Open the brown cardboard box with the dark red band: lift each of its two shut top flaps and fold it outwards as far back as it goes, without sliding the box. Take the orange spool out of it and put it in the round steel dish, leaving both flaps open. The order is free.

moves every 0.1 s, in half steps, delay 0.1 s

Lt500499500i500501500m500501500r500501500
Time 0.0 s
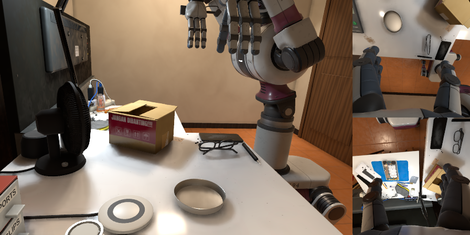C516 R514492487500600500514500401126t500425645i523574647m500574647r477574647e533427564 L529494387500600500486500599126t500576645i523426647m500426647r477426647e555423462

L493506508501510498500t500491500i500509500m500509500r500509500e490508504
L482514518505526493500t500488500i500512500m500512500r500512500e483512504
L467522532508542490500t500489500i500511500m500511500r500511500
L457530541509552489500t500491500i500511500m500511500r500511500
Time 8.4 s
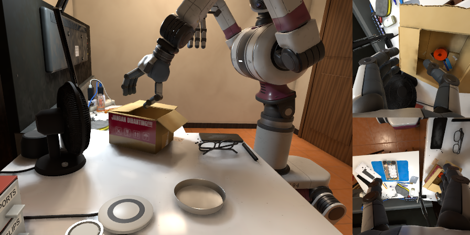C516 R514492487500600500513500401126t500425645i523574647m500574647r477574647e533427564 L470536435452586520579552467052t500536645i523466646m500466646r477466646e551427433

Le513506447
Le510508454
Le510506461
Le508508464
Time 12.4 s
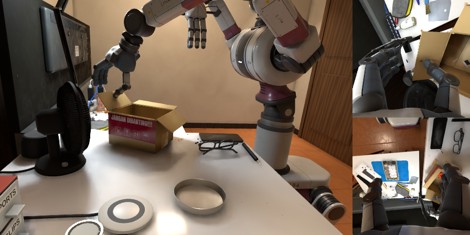C516 R514492487500600500513500401126t500425645i523574647m500574647r477574647e532427564 L443532446453586520579551467052t500536645i523466646m500466646r477466646e540451408

L521504491
L548496478t500499499
L559510472t500499500
L553536476
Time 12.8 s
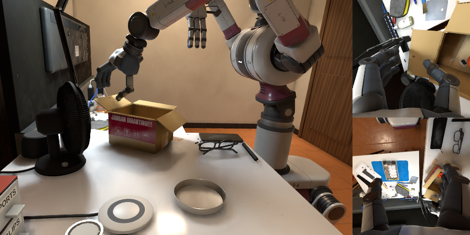C516 R514491487500600500513500401126t500425645i523574647m500574647r477574647e532427564 L450534443452586520579552467052t500535645i523466646m500466646r477466646e544448406

L532560485
L513568495
L502562501t500501500
L499550502
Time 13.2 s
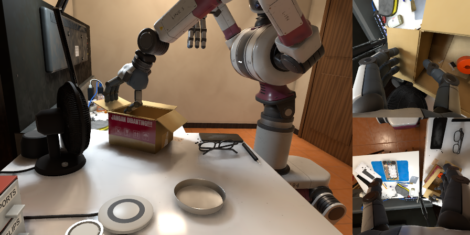C516 R514492487500600500513500401126t500425645i523574647m500574647r477574647e532427564 L454545442452586520579552467052t500535645i523466646m500466646r477466646e543449406

L499544502
L501542498e483520506
L503538497e488516502
L505528498
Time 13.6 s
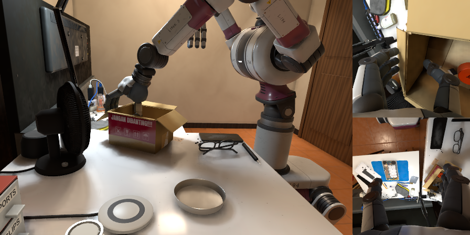C516 R514492487500600500513500401126t500425645i523574647m500574647r477574647e533427564 L454554442452586520579551467052t500536645i523466646m500466646r477466646e539453408

L504518500i500500501
L500502500501496498500
L500480500500488494500
L500460500499478491500
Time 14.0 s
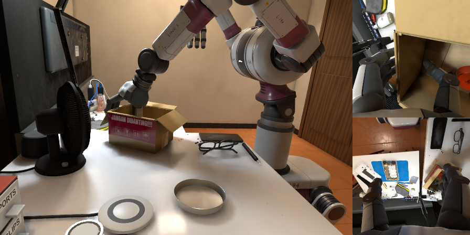C516 R514492487500600500513500401126t500425645i523574647m500574647r477574647e533427564 L455557441453586519580551469052t500536645i523466647m500466646r477466646e538454409

L502446501497470486500
L507440499499466482500
L514438493499466482500
L524442488499466482500
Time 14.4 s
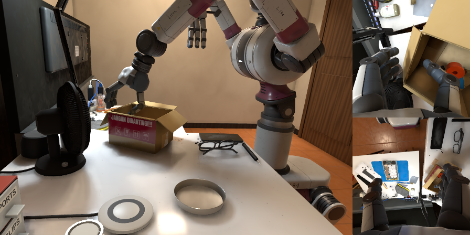C516 R514492487500600500513500401126t500425645i523574647m500574647r477574647e533427564 L456546441459591509590542488052t500536645i523466647m500466646r477466646e540446415

L535450484499464482500
L545464479499464482500
L552478474499464482500
L554488472499464482500e521476506
